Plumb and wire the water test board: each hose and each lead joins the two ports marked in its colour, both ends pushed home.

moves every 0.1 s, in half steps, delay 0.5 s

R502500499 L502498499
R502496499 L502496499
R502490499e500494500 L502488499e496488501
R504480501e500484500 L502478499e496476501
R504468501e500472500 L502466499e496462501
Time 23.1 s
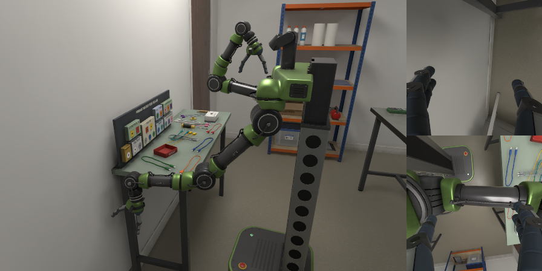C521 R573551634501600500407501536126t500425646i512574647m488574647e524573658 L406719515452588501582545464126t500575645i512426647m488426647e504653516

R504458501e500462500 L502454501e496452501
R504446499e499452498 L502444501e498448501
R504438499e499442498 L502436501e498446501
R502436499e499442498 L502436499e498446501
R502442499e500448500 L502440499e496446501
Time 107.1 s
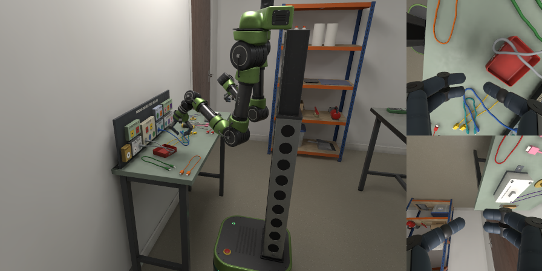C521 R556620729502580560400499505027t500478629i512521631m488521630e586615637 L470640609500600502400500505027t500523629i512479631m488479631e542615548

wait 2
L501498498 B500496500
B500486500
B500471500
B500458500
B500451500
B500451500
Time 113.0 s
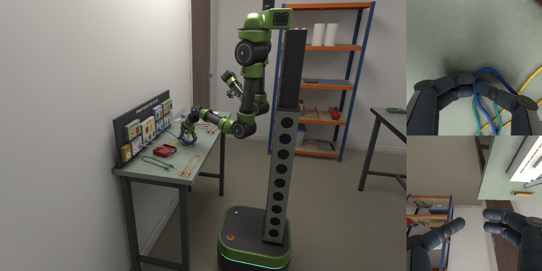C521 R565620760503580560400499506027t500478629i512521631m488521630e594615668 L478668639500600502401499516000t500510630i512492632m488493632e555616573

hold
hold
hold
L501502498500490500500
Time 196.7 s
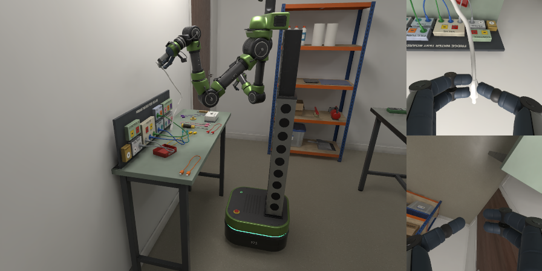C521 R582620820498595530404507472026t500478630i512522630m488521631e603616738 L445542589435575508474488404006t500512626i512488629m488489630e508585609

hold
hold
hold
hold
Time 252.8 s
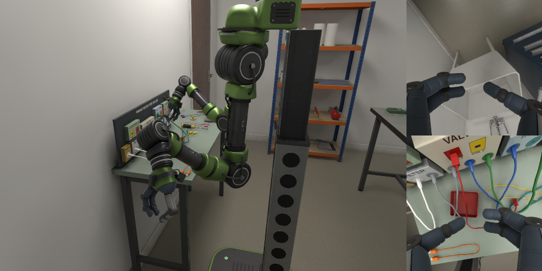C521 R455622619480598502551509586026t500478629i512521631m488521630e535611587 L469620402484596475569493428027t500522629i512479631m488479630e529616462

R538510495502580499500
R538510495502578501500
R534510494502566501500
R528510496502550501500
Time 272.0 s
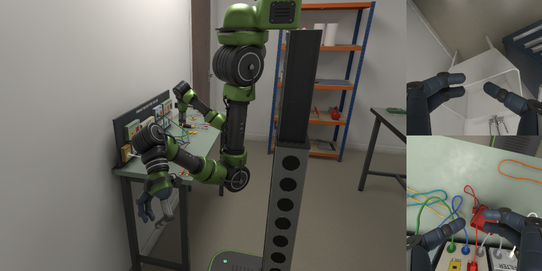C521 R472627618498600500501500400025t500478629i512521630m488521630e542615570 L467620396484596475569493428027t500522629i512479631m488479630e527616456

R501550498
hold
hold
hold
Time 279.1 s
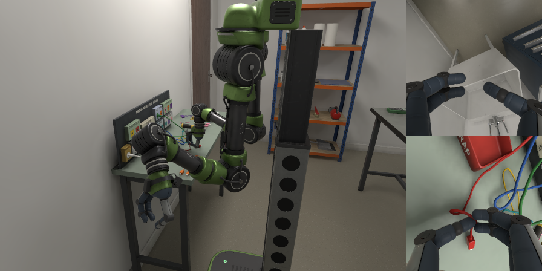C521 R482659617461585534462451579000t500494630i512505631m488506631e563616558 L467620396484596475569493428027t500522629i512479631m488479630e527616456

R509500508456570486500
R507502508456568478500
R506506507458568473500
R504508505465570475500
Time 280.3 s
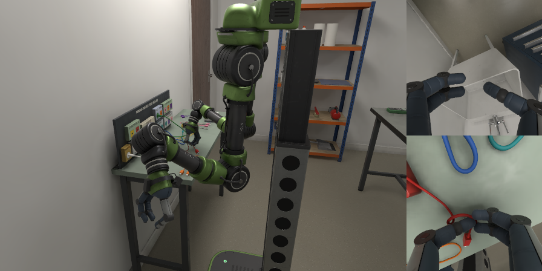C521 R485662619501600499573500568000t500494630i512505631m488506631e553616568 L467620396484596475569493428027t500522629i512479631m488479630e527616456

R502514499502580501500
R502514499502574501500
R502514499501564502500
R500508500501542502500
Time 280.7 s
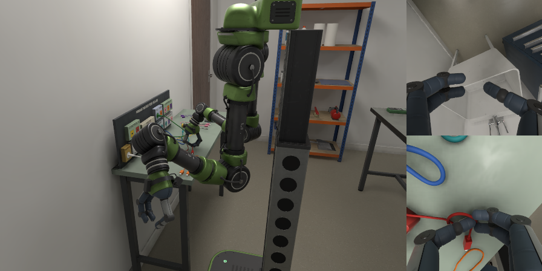C521 R486664619501600498597499524000t500494630i512505631m488506631e559616561 L467620396484596475569493428027t500522629i512479631m488479630e527616456

hold
hold
hold
hold
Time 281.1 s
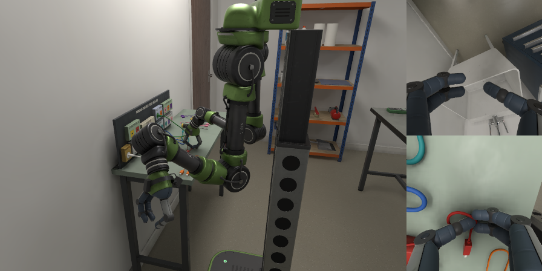C521 R486667619500600498596499473000t500494630i512505631m488506631e565615556 L467620396484596475569493428027t500522629i512479631m488479630e527616456

hold
hold
R504500499
hold
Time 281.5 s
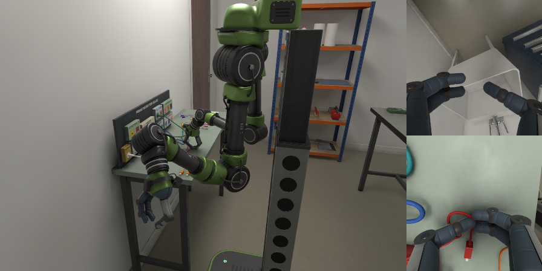C521 R486667619500600498593500464000t500494630i512505631m488506631e565615555 L467620396484596475569493428027t500522629i512479631m488479630e527616456

hold
R502500499
hold
hold
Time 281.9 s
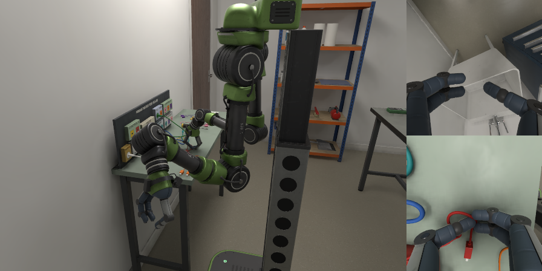C521 R486667619500600498593500464000t500494630i512505631m488506631e565615555 L467620396484596475569493428027t500522629i512479631m488479630e527616456

hold
hold
Rt500506495i500497497m500496497
Rt500496498i500506499m500505499
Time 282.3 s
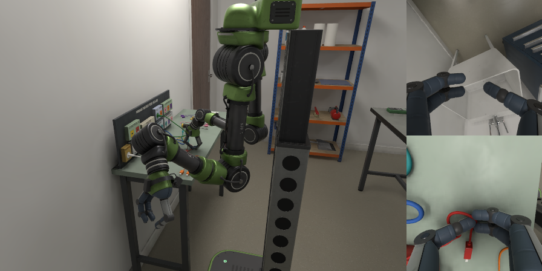C521 R486667619500600498593500464000t500494630i512505631m488506631e566615555 L467620396484596475569493428027t500522629i512479631m488479630e527616456

Rt500484499i500516500m500515500
Rt500481500i500519500m500518501
Rt500484501i500516501m500515501
Ri500508500m500508500
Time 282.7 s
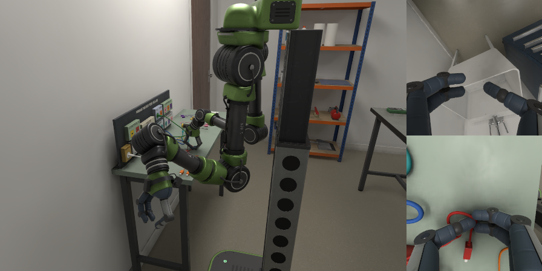C521 R486668619500600498593500464000t500494630i512505631m488506631e566615555 L467620396484596475569493428027t500522629i512479631m488479630e527616456

Rt500495500i500503500m500503500
hold
hold
hold
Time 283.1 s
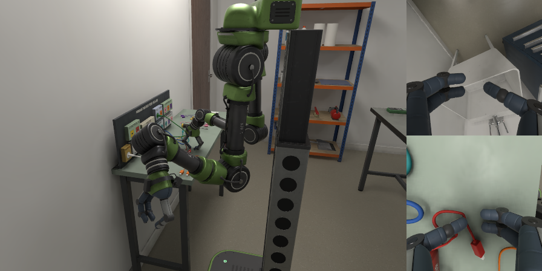C521 R486667619500600498593500464029t500476629i512522630m488522631e566615555 L467620396484596475569493428027t500522629i512479631m488479630e527616456

hold
Rt500501500
hold
R502498499
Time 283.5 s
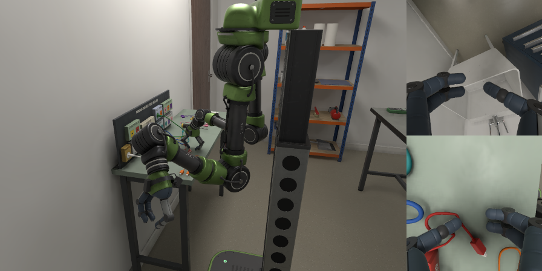C521 R486667619500600498593500464036t500472629i512525631m488525631e566615555 L467620396484596475569493428027t500522629i512479631m488479630e527616456

R502490499t500501500
R502476499
R502458499t500501500
R502442499
R502444499
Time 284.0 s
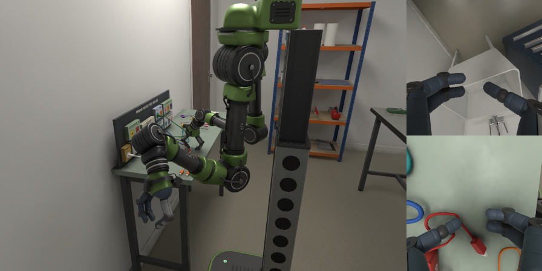C521 R486667619500600498593500464035t500472629i512525631m488525631e566615555 L467620396484596475569493428027t500522629i512479631m488479630e527616456

R502464499
hold
hold
hold
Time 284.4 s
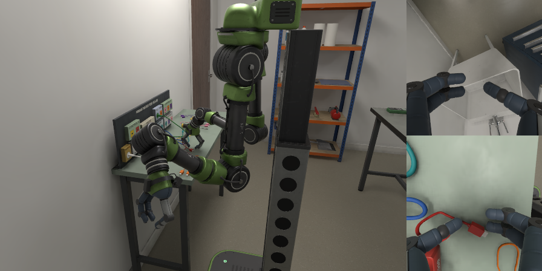C521 R486664619500600498593500465035t500473629i512525631m488525631e566615555 L467620396484596475569493428027t500522629i512479631m488479630e527616456

R500480500t500504500i500496500m500496500
R498464499500496500500t500502500i500499500m500499500
R496468499498478501500t500504499i500497499m500497499
R496488499496456501500t500501500i500499500m500499500
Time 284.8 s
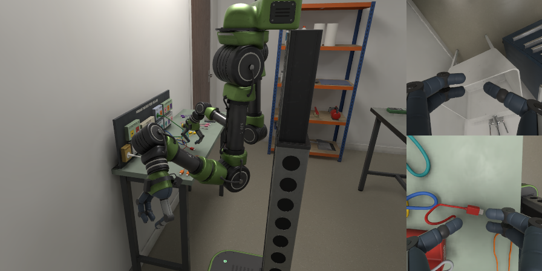C521 R486657619500600498593500465034t500474629i512525631m488525631e565615556 L467620396484596475569493428027t500522629i512479631m488479630e527616456

R496504501494438502500t500503499i500497499m500497499
R498508501494426502500t500501500i500499500m500499500
R499508502494420500500t500503499i500498499m500498499
R498508501494418500500t500500501i500500501m500500501
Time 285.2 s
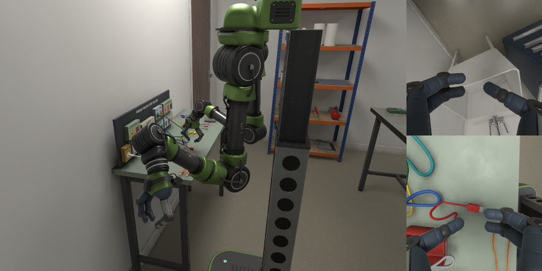C521 R485653619500600498595500468029t500476629i512523630m488523630e564616557 L467620396484596475569493428027t500522629i512479631m488479630e527616456

R498508501493418498500t500499501
R500508500493418498500
R500508500493422498500
R500508500495428497500
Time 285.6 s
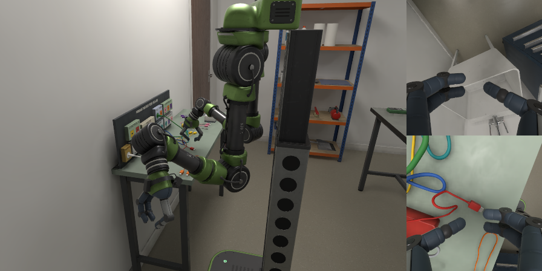C521 R485654619501600495600500508025t500479628i512521630m488521630e559616561 L467620396484596475569493428027t500522629i512479631m488479630e527616456

R498512501495442497500
R498512501497458497500
R500510500498476499500
hold
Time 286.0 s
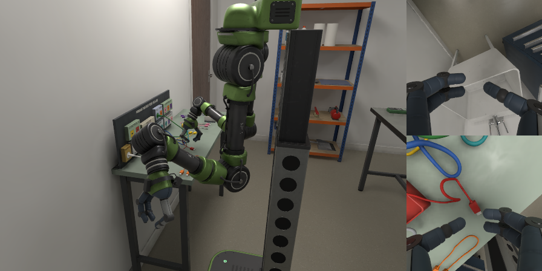C521 R484656619505600493587499549026t500478629i512521631m488521631e554616567 L467620396484596475569493428027t500522629i512479631m488479630e527616456

R501502498500496500500
hold
hold
hold
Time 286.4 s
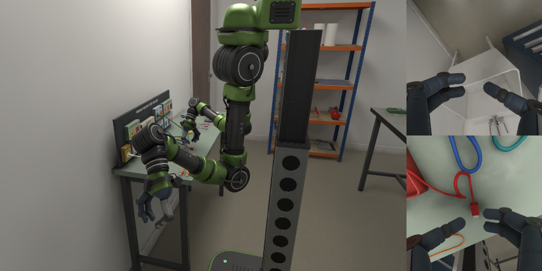C521 R484658619508599493565500576026t500478629i512521631m488521631e548615573 L467620396484596475569493428027t500522629i512479631m488479630e527616456

R502516501500498500500
R504534501
R504544501
R504544499
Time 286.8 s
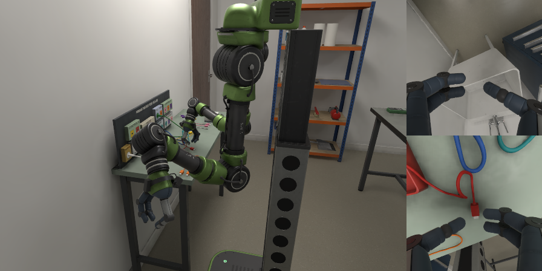C521 R484658619509599493564500577026t500478629i512521631m488521631e548615573 L467620396484596475569493428027t500522629i512479631m488479630e527616456

R502538499
R502530499
hold
hold
hold
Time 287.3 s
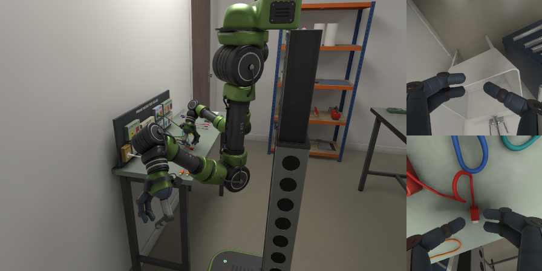C521 R484664619509599493563500577026t500478629i512521631m488521631e548615573 L467620396484596475569493428027t500522629i512479631m488479630e527616456

Rt500504501i500496500m500496500
Rt500509501i500490500m500495500
Rt500505500i500495500m500495500
R504504501t500505500i500495500m500495500
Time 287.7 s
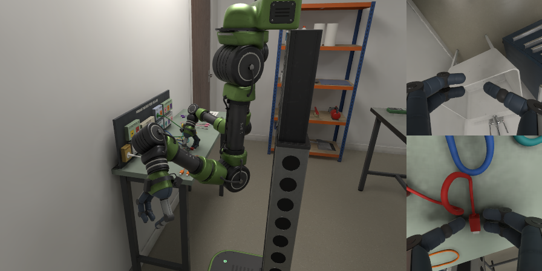C521 R484668619509599493563500577026t500478629i512521631m488521631e548615573 L467620396484596475569493428027t500522629i512479631m488479630e527616456

Rt500500501i500499500m500495500
Rt500502499i500498499m500499499
Rt500506496i500495497m500496497
Rt500511493i500492495m500493495
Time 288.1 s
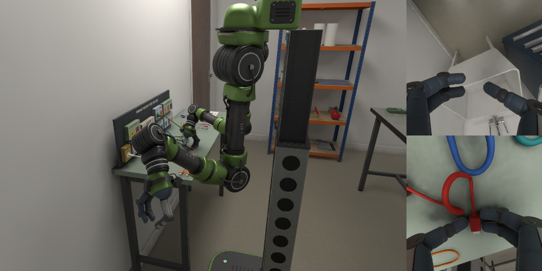C521 R484668619508599493563500577016t500484629i512516631m488518631e548615573 L467620396484596475569493428027t500522629i512479631m488479630e527616456

Rt500511494i500492496m500492496
hold
Ri500491496
Rm500492496
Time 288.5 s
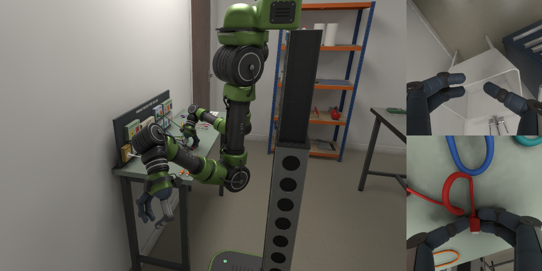C521 R484668619508599493563500577012t500485629i512514630m488515631e548615573 L467620396484596475569493428027t500522629i512479631m488479630e527616456

R502498499t500509496
R502486499
R502464499
R502420499501500502500
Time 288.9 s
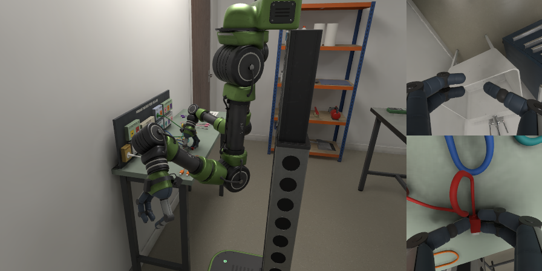C521 R484668619509599493563500577010t500487627i512514630m488515630e548615573 L467620396484596475569493428027t500522629i512479631m488479630e527616456

R502388499
R502406499
R504448499
hold
hold
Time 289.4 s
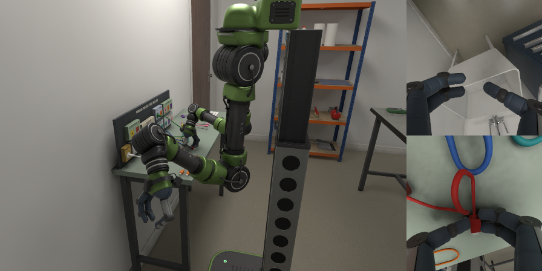C521 R484665619509599493563500577010t500487627i512514630m488515630e548615573 L467620396484596475569493428027t500522629i512479631m488479630e527616456

hold
R497476497505508509500
R491452492510512520500
R478434482519496534500
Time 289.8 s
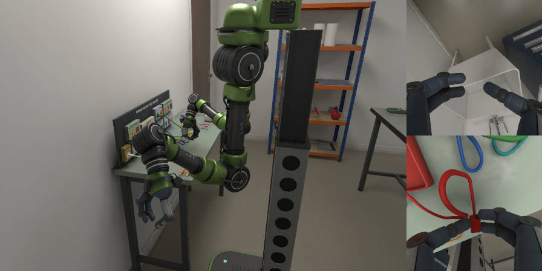C521 R484651619508599493563500577010t500487628i512514630m488515630e547615574 L467620396484596475569493428027t500522629i512479631m488479630e527616456

R467428474525474543500
R457434469532454545500t500510495m500491496
R455442470538446543500
R458454471543440537500
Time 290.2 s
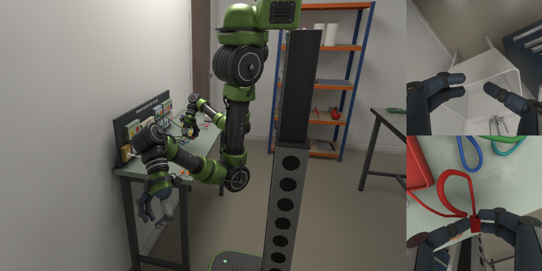C521 R484650619507600494564500577010t500487628i512514630m488515630e548615574 L467620396484596475569493428027t500522629i512479631m488479630e527616456

R460464472548438534500
R463474474552438526500
R468480476556440521500
R470482478558442514500
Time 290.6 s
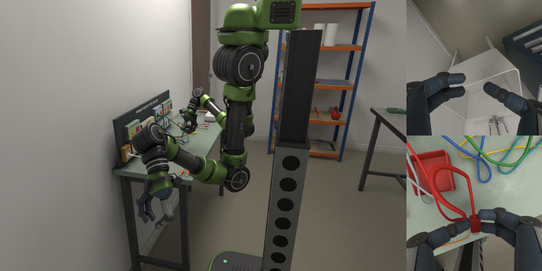C521 R478639616484599507555503583010t500488627i512514630m488515630e552616568 L467620396484596475569493428027t500522629i512479631m488479630e527616456

R473486481559442509500
R476488482559442503500
R479492485560440499500
R480492487561440494500t500508495i500491496m500492496
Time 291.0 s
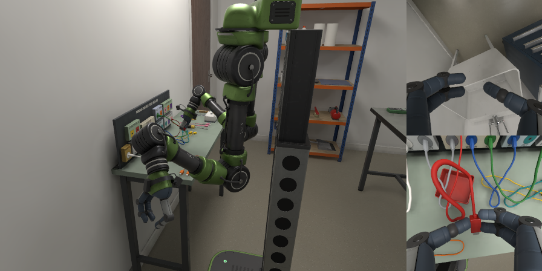C521 R469632611457587524519483597010t500488628i512514630m488515630e557616563 L467620396484596475569493428027t500522629i512479631m488479630e527616456

R480494487560442490500t500507497i500492497m500493497
R481494487559442487500t500506497i500493497
R481496487559442482500
R484496488558442478500
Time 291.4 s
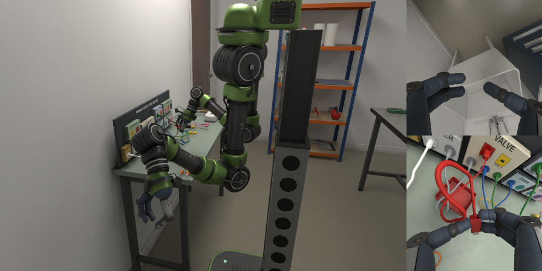C521 R465629608444575534492454588010t500488628i512514630m488515630e559616562 L467620396484596475569493428027t500522629i512479631m488479630e527616456

R482496489558442476500t500507496i500492496
R482494489555442473500
R480494487554442471500
R480494487551442468500t500508496i500491496m500492496
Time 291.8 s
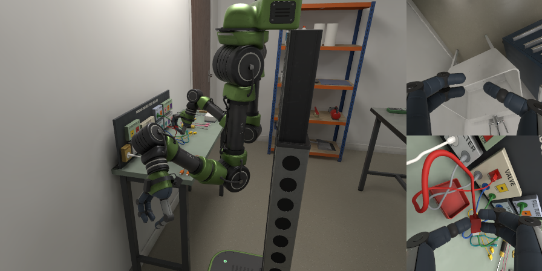C521 R460628606434565538463428558010t500488628i512514631m488515631e561616561 L467620396484596475569493428027t500522629i512479631m488479630e527616456

R478494488550442464500t500509495i500490495m500491495
R475494487547442461500
R471494486544442458500
R468494484539440455500t500509494
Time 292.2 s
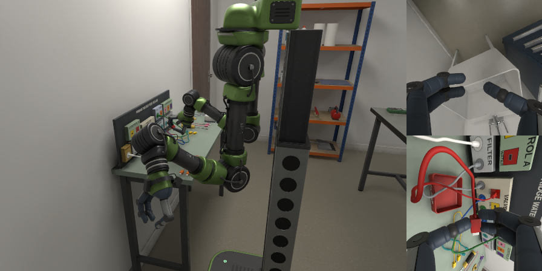C521 R457628604429561536439422514010t500488628i512514631m488515631e560616562 L467620396484596475569493428027t500522629i512479631m488479630e527616456

R465492481534440452500
R461490480527440450500
R456490478522438448500
R449490476514438448500t500505498i500493496m500493497
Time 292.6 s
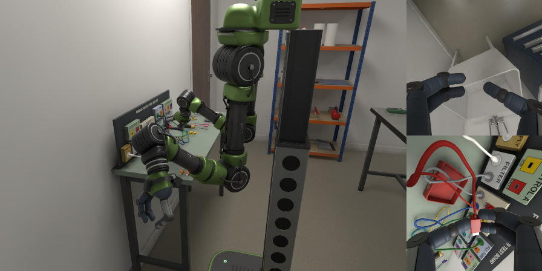C521 R453627602431566530428438468009t500488628i512514631m488515631e555616564 L467620396484596475569493428027t500522629i512479631m488479630e527616456

R440490474507436448500
R430492475497436449500
R422496477491438448500t500506497
R417504489483452451500
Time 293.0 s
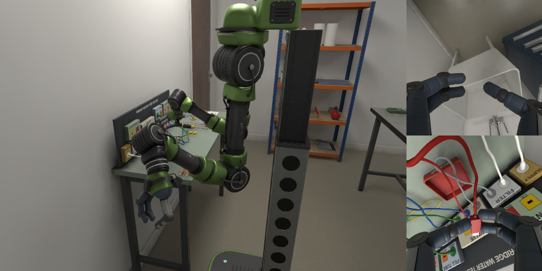C521 R447626599442578522433469433009t500488627i512514631m488515631e544615565 L467620396484596475569493428027t500522629i512479631m488479630e527616456

R418512504481468458500t500507497i500492496m500493496
R426516512485484471500t500508496m500492496
R439518514t500509495i500491495m500491495
R464512511i500490495
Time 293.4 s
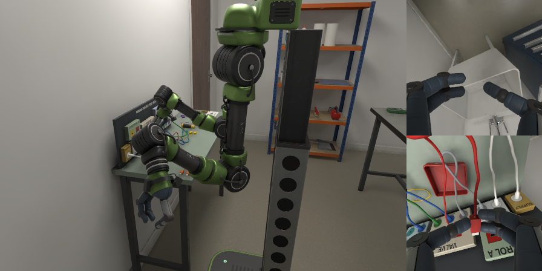C521 R437625594463593508457491410010t500488628i512514631m488515631e526611566 L467620396484596475569493428027t500522629i512479631m488479630e527616456

hold
Rt500508496i500491495m500492496
Rt500506497i500493496m500493496
hold
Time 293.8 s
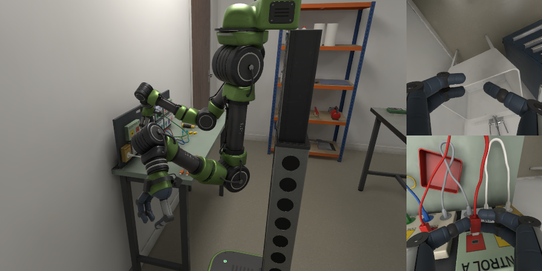C521 R421628593490599492477490403010t500488628i512514631m488515631e503599570 L467620396484596475569493428027t500522629i512479631m488479630e527616456

hold
hold
hold
hold
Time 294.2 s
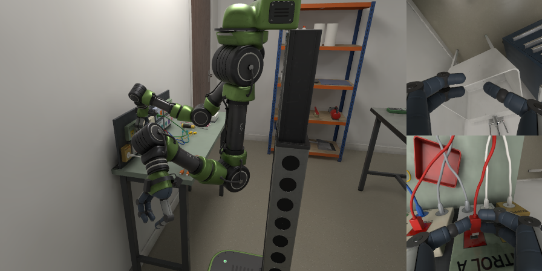C521 R418629594490599492477490403009t500488627i512514631m488515631e501598571 L467620395484596475569493428027t500522629i512479631m488479630e527616456

R501498504496496499500
R500498506492494500500
R498498507489492499500
R498498507489492499500
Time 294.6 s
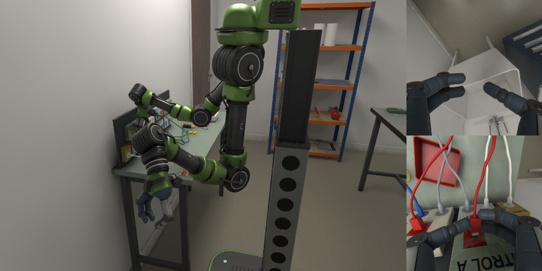C521 R418629594490599492477490403010t500488627i512514631m488515631e501598571 L467620396484596475569493428027t500522629i512479631m488479630e527616456

R495498506
R493498506496498499500
R492498502
R490498503
R489498503i500492496
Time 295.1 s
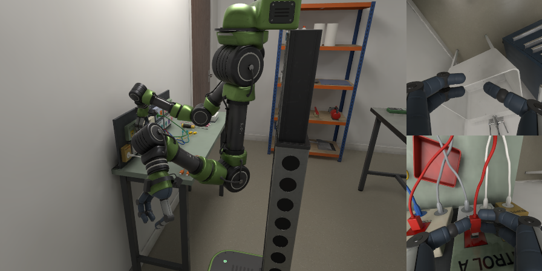C521 R417629595491599487480485403010t500488627i512514631m488515631e500597572 L467620396484596475569493428027t500522629i512479631m488479630e527616456

R487498504t500507496i500491495m500492496
Rt500509495i500490494m500491495
hold
hold
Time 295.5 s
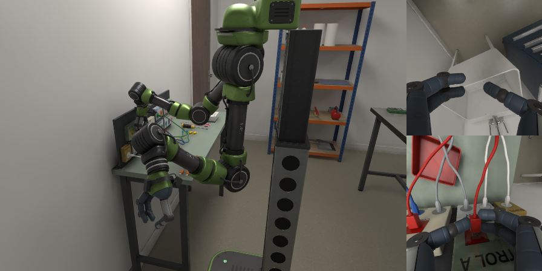C521 R416629595492598484481483403010t500488627i512514631m488515631e499596573 L467620396484596475569493428027t500522629i512479631m488479630e527616456

R487498506t500511494i500488493m500489494
R481498508t500512493i500487493m500488494
R477498507i500486492m500488493
R479498506t500512492i500487493
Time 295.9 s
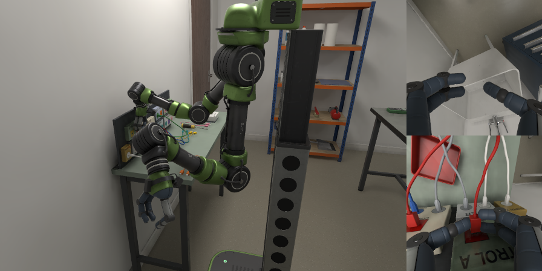C521 R415629596492598484481483403009t500488627i512514631m488515631e498595574 L467620395484596475569493428027t500522629i512479631m488479630e527616456

R481496506
hold
R491498505
R501498502
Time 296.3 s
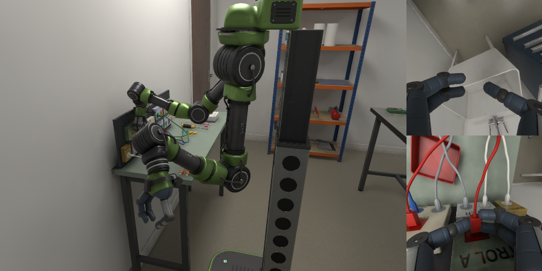C521 R414629596492598484481483403009t500488627i512514631m488515631e497594574 L467620395484596475569493428027t500522629i512479631m488479630e527616456

R504500501
R506500500
R502498499
R496498501
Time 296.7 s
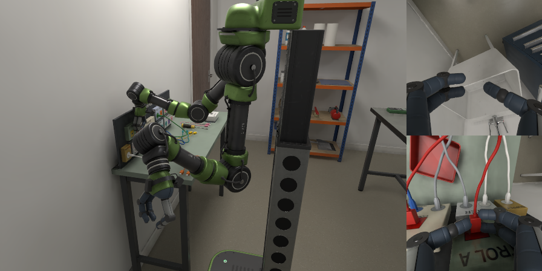C521 R414629596492598484482483403009t500488627i512514631m488515630e496594574 L468620395484596475569493428027t500522629i512479631m488479630e527616456

hold
hold
hold
hold
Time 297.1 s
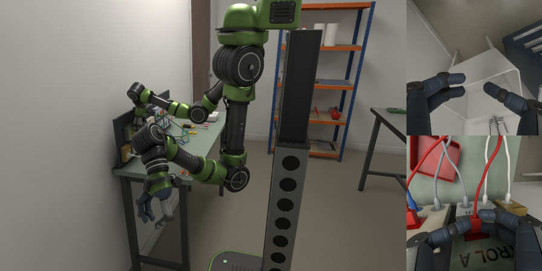C521 R414629596491598484482483403009t500489627i512514631m488515630e498595574 L467620396484596475569493428027t500522629i512479631m488479630e527616456

Rt500510494i500490494m500490495 L500500527494512502500
R500500500t500503498i500496498m500496498 L496502557491526505500
Rt500499500i500501500m500501500 L489504595491542505500
R501500502t500498500i500502500m500502500 L480504621497552503500
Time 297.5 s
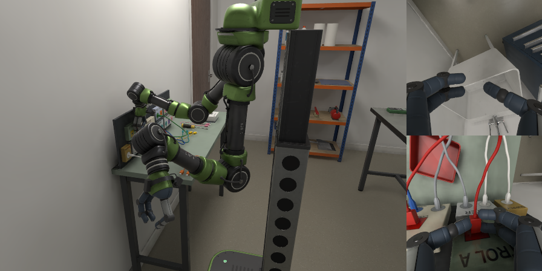C521 R414629596492598484482483403009t500489627i512514631m488515630e497594574 L467620395484596475569493428027t500522629i512479631m488479630e527616456

R501498502t500497500i500503500m500503500 L467504639501562498500
R502492501t500496500i500504500m500504500 L459504648507568494500
R513474500t500494502i500505500m500505500 L460506652508572491500
R528454504501500502500t500494502i500505499m500505500 L467506654510574491500
